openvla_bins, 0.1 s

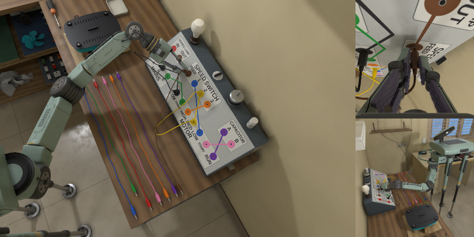R 21 -210 1031, 76 54 36, 63 -74 -23, 13. Base. Camera 1008, 10 -39 -91

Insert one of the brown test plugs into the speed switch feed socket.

128 128 128 133 123 126 49 128 128 128
